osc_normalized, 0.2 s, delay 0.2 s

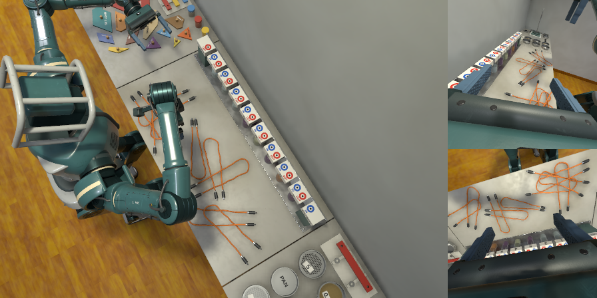R 330 -124 382, 0 0 -100, 0 100 0, 110. L 434 243 293, 20 -96 -22, -98 -20 0, 110. Base. Camera 249 -540 1429, 17 23 -96, 88 -48 4

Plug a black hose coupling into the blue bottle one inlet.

[0.005, -0.047, -0.069, 0.000, 0.000, -0.083, -0.27, -0.004, 0.007, -0.012, 0.000, 0.000, 0.000, -0.27, 0.000, 0.000, 0.000]
